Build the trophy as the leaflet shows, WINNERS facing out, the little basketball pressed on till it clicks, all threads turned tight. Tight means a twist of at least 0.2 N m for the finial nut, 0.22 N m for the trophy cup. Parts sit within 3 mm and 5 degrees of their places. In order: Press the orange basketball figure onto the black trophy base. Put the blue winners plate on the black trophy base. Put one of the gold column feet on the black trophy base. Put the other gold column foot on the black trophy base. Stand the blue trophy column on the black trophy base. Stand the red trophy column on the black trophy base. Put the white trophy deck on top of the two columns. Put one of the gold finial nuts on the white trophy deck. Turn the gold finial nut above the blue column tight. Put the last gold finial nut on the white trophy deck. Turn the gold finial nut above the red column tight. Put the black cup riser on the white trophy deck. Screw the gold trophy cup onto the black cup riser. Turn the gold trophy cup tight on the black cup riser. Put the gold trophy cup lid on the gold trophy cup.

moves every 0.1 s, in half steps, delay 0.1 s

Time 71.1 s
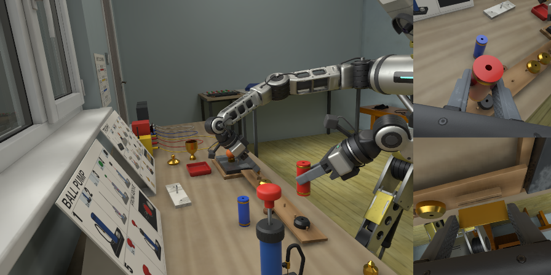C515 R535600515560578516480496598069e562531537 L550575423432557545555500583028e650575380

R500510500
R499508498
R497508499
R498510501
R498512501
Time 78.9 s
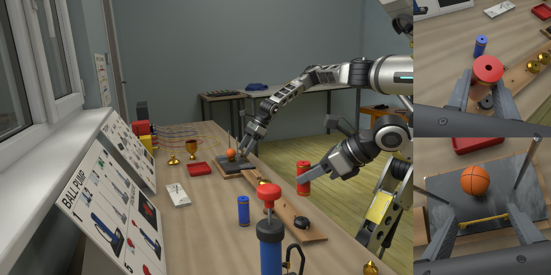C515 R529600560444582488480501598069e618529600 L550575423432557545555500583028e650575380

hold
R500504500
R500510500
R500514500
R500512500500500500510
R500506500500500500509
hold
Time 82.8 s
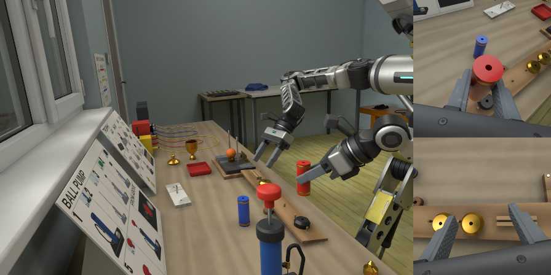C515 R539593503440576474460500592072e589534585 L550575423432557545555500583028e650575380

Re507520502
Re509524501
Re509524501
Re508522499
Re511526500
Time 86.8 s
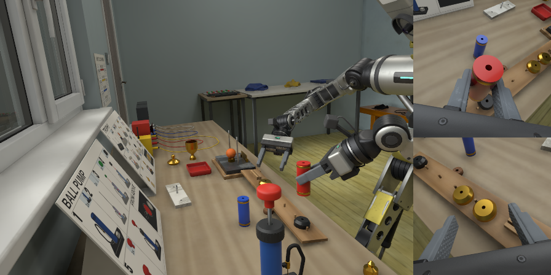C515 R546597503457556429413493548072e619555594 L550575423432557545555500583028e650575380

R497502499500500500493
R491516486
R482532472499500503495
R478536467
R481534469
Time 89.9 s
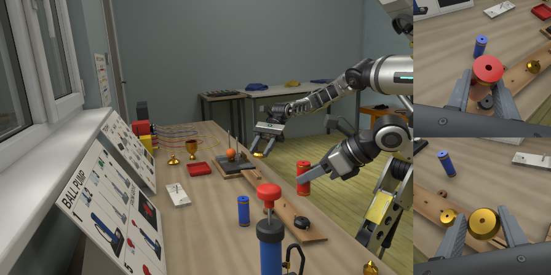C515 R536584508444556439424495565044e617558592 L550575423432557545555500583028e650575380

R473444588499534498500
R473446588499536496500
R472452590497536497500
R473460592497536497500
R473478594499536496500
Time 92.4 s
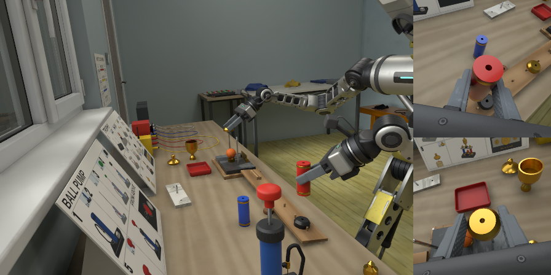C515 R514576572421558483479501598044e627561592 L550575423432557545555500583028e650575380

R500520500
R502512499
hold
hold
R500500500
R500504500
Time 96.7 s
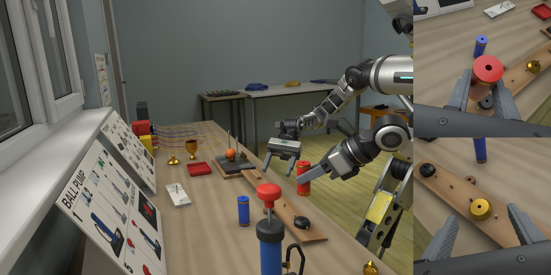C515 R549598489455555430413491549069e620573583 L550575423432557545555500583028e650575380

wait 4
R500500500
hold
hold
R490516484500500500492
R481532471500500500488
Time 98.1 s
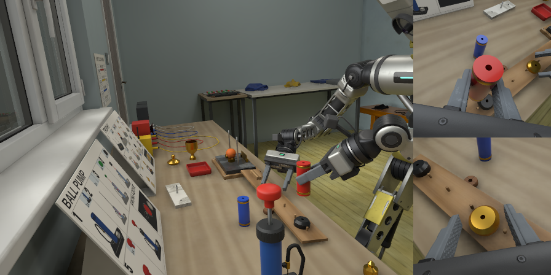C515 R544607480456555429413491548060e616581573 L550575423432557545555500583028e650575380

R497504497
hold
R500500500499498498460
R500500500499498498460
R500500500500500500460
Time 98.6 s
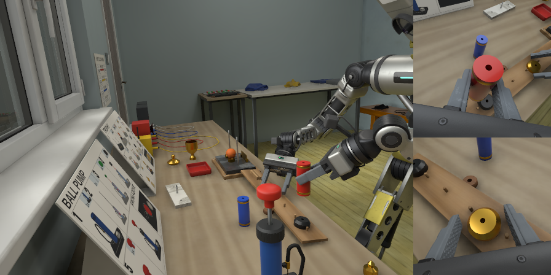C515 R544608478456555429412491548060e615582571 L550575423432557545555500583028e650575380

R500500500500500500490
R500498500500500500490
R503484501500500500490
R503468501
R502454499
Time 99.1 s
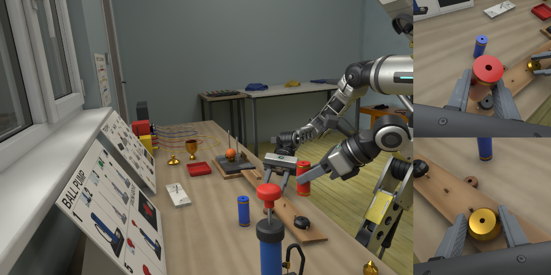C515 R544608478457555429412492547045e615582572 L550575423432557545555500583028e650575380

R500448500
R500456500
R500468500
R500480500
R500490500
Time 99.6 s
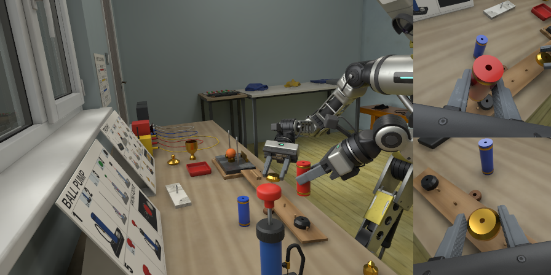C515 R544596478457555429412492547045e612580573 L550575423432557545555500583028e650575380

hold
hold
hold
R489490523500512500500
R478478546499524498500
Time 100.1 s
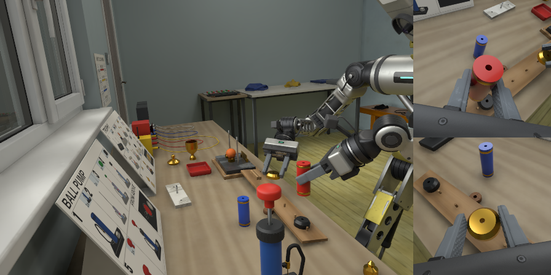C515 R544594479456555429413492548045e612579573 L550575423432557545555500583028e650575380

R473470562499532496500
R469468568499536496500
R468468573497538497500
R468466573497538497500
R468466573499538496500e506496506
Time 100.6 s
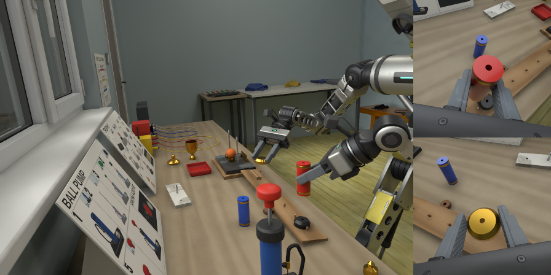C515 R536586497438556445432496573045e617579576 L550575423432557545555500583028e650575380

R468466573499538496500e501496504
R469466574499538496500
R469468574499538496500
R469468574499536496500
R472468571499536496500
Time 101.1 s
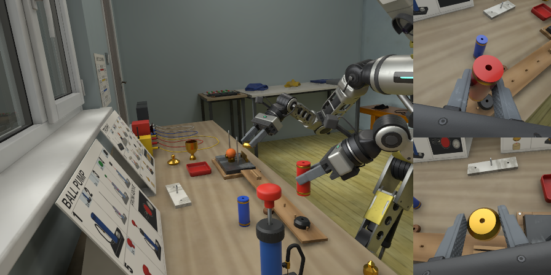C515 R528577517425558468461499592045e618578577 L550575423432557545555500583028e650575380

R477474557499530498500
R484482539499520498500
R491490522500510500500
R496496508500504500500
hold
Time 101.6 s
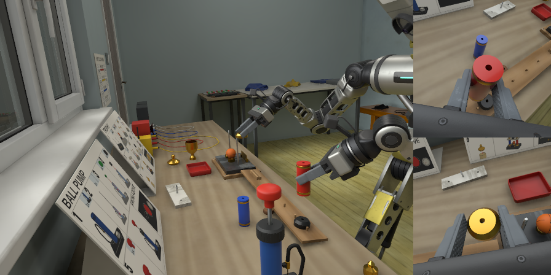C515 R523572528421559483479500598045e615578576 L550575423432557545555500583028e650575380

hold
R495502523
R489504548
R486504562
R485506560
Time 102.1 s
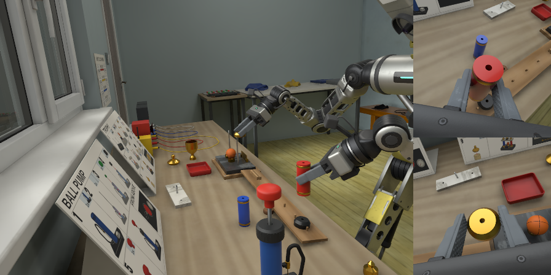C515 R522572535421559483479501598045e617577578 L550575423432557545555500583028e650575380

R490510544
R495516523
R499520509
R501522502
R500522500
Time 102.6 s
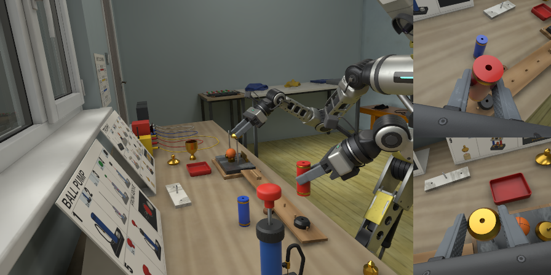C515 R520576543421559483479501598045e622577579 L550575423432557545555500583028e650575380

R500520500
R500512500
hold
hold
R502520499
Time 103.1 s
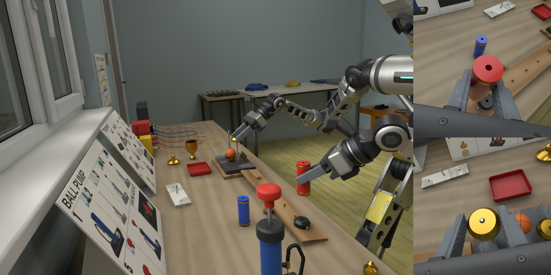C515 R520580543421559483480501598045e623578578 L550575423432557545555500583028e650575380

R502544499
R500560500
R500564500
R500568500
R500566500
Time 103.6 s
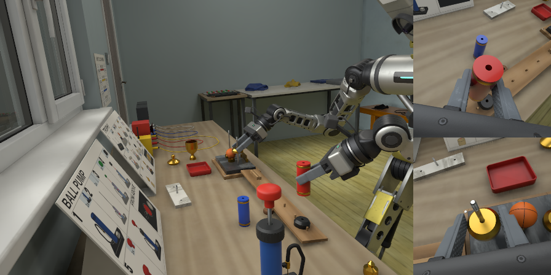C515 R520593543421559483479501598045e628582576 L550575423432557545555500583028e650575380

R502554499
R502542499
R500530500
R500520500500500500510
hold
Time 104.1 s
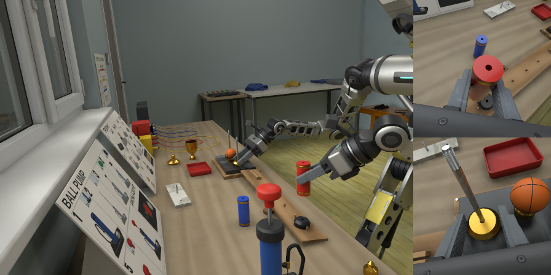C515 R520605543421559483480501598045e632585572 L550575423432557545555500583028e650575380

R500502500
hold
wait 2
R518482504
R535464505
R549454494500496500500
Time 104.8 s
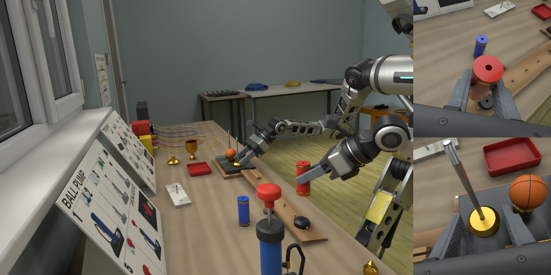C515 R523603543421558483480500598055e633585572 L550575423432557545555500583028e650575380

R553456475500492500500e530484519
R546468444500486500500
R535484412500480500500
R527494395500476500500
R524496392500474500500
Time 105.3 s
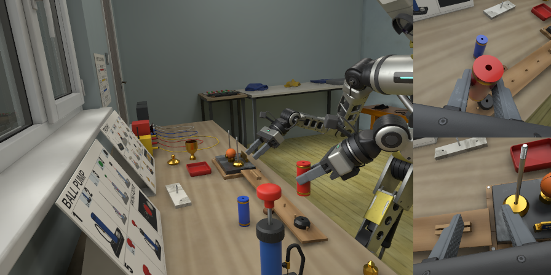C515 R534595529423559474468500595055e639583575 L550575423432557545555500583028e650575380

R519494392498474501500
R513494392498476501500
R505494392500476500500
R499496392500474500500
R490496393500474500500
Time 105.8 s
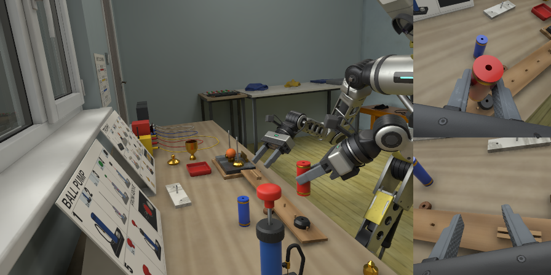C515 R537593499431558457447500585055e628588567 L550575423432557545555500583028e650575380

R484494393498476501503
R476494396498476501500
R471496398500474500500
R463496401500474500500
R458494404500476500500
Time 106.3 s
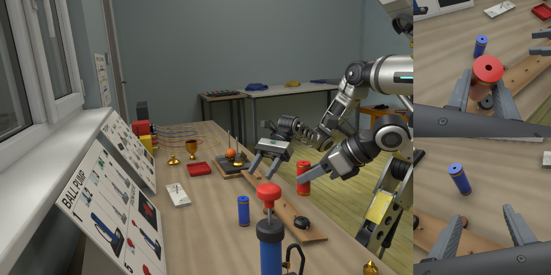C515 R531592471443558442429500570058e609590553 L550575423432557545555500583028e650575380

R457494413498478501500
R460496423498478501500
R471498442498484501500
R481498462500490500500
R490498482
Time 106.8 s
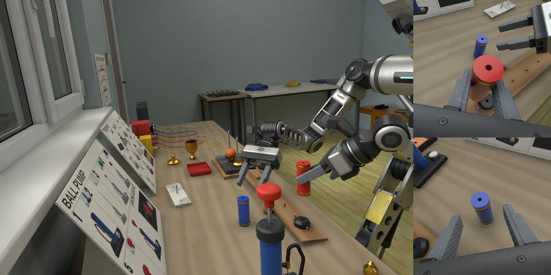C515 R522591451454558433417500556058e593586538 L550575423432557545555500583028e650575380

R495498493
R497500499
hold
hold
hold
R494518489500500500496
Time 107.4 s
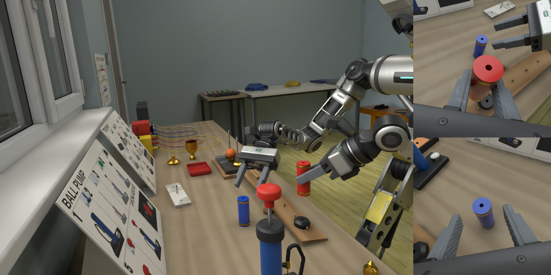C515 R520591450455558432417500555058e591585536 L550575423432557545555500583028e650575380

R488536479500500500491
R484546474
R484546474
R487542475
R489532481
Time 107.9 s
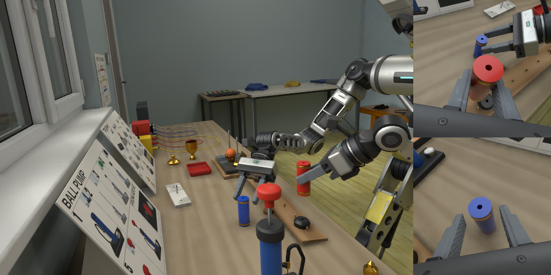C515 R517600444455558432417500555049e591585532 L550575423432557545555500583028e650575380

R490526484
R492522488
R495514493
hold
hold
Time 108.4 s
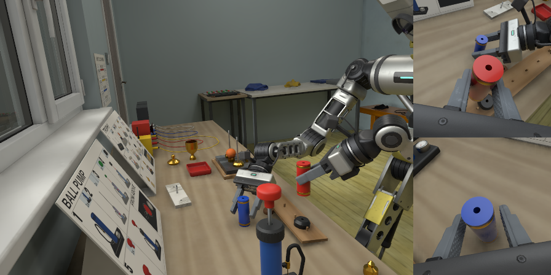C515 R515607440455558432417500555049e591585527 L550575423432557545555500583028e650575380

R500500500500500500460
R500500500500500500460
R500500500500500500466
hold
R500498500
R500484500
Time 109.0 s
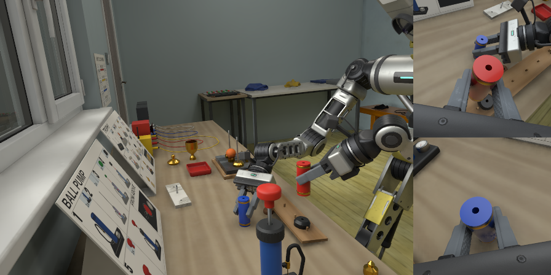C515 R515607440455558432417500555029e591585527 L550575423432557545555500583028e650575380

R500466500
R498452501
R498448501
R500456500
R500468500
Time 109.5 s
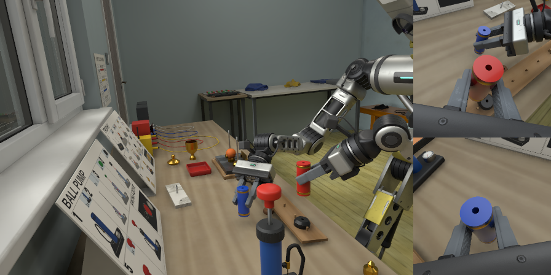C515 R515598440455558432417500555029e589583528 L550575423432557545555500583028e650575380

R500482500
R500490500
hold
hold
hold
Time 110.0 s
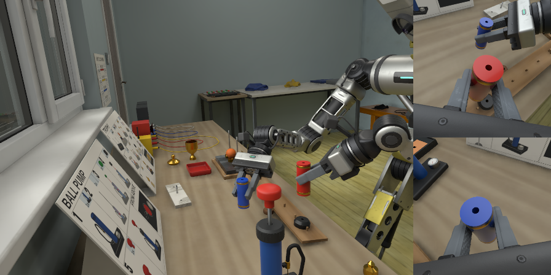C515 R515593440455558432417500555029e587582528 L550575423432557545555500583028e650575380

R502492525500504500500
R504484554500510500500
R506474578500516500500e522514550
R507470593500520500500e526514557
R506468602500520500500
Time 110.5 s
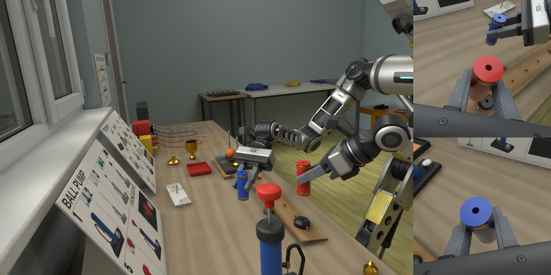C515 R516590451450558435421500561029e590584534 L550575423432557545555500583028e650575380

R506468604499520498500
R508468603499520498500
R508468601500522500500
R506468602500522500500
R506468604500520500500
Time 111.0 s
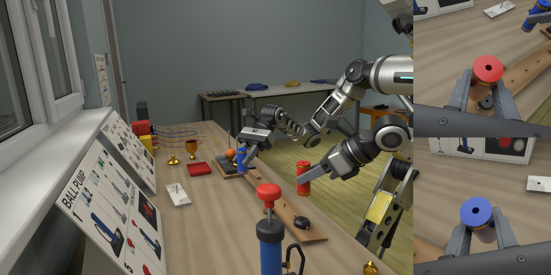C515 R518582475440557445432500574029e597584552 L550575423432557545555500583028e650575380

R507468606500520500500e531490553
R508468603500522500500
R508468603500522500500
R506468604500520500500
R507470599500520500500
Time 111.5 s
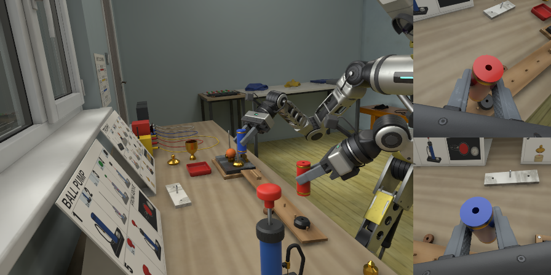C515 R521572506429557459450500586029e606581567 L550575423432557545555500583028e650575380

R506472589499518498500
R504480566499514498500
R502488542500508500500
R501494521500504500500
R501496510500502500500
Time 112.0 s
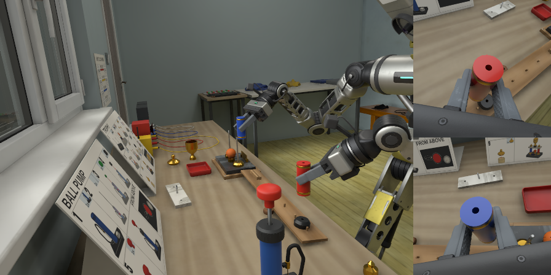C515 R522566526424557468462501592029e612578574 L550575423432557545555500583028e650575380

hold
hold
hold
R493502523500502500500
R487504549
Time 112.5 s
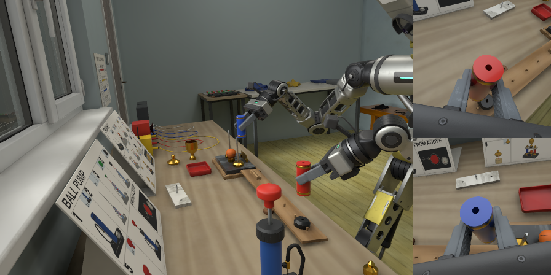C515 R522565527424557469463501593029e612578575 L550575423432557545555500583028e650575380

R484506563
R484508563
R488510544
R493516523
R498520507502502499500
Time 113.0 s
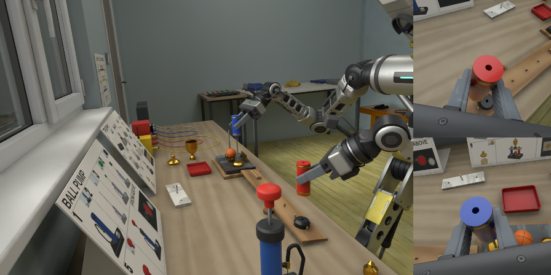C515 R519568541424557469463501593029e617577577 L550575423432557545555500583028e650575380

R501522502
R500522500
R500520500
R500512500
hold
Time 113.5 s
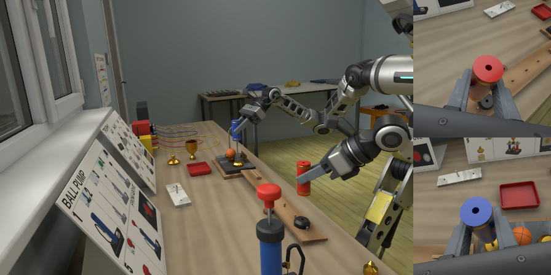C515 R519572542424557470464500593029e619579576 L550575423432557545555500583028e650575380

hold
hold
R500524500
R500550500
R500566500
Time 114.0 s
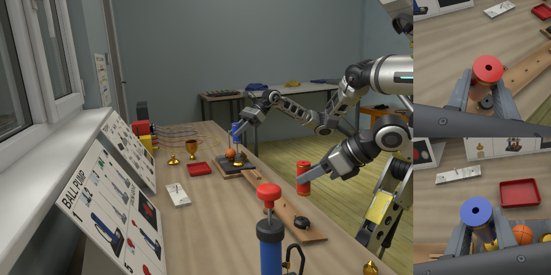C515 R519577542424558470464500593029e620580576 L550575423432557545555500583028e650575380

R500570500e530524477
R500564500501498502500e526522478
R500554500e521514486
R500538500
R500524500500500500511
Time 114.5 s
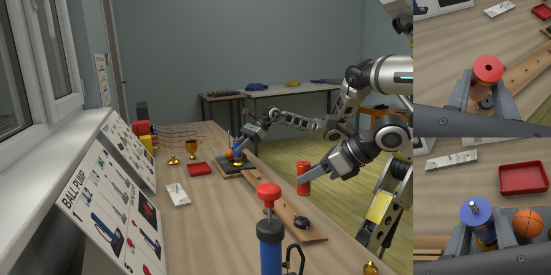C515 R519592542424557470463500593029e628585571 L550575423432557545555500583028e650575380

R500510500
hold
hold
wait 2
R520492508 L507494491500484500500
R539482516 L513488483500470500500
